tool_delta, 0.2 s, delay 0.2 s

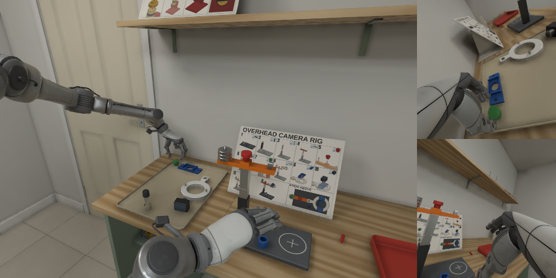R 91 400 417, 49 66 57, 76 -64 10, 104, tips 9 -10 133, 25 112 135, 6 113 135, -11 113 131. L -178 563 1120, 0 100 0, -99 0 15, 48, tips 13 -18 134, 26 -83 135, 7 -83 135, -11 -43 71. Base. Camera 624, 0 38 92, 100 1 0

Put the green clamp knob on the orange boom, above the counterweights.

R500500500t500500500i500500500m500500500r500500500 L501500528500500500501t500500500i500500500m500500500r500500500 B500500500
